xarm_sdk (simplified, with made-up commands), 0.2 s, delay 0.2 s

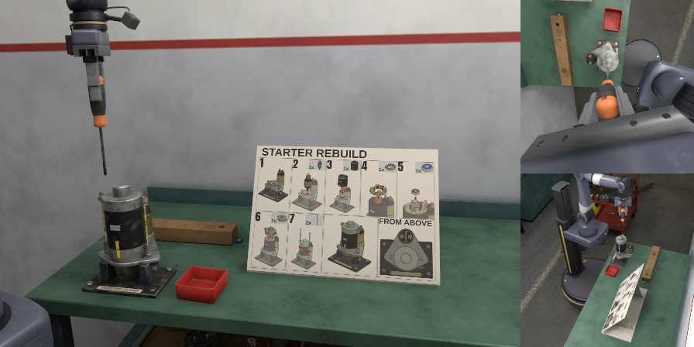R 405 -21 413, -1 0 -100, -86 -51 1, 31. Camera -300 -674 495, 88 38 -27, 39 -92 -2
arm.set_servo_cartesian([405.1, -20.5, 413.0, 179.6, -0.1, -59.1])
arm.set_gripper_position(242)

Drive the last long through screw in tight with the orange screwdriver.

arm.set_servo_cartesian([402.3, -5.3, 404.4, 180.0, 0.4, -19.6])
arm.set_gripper_position(174)
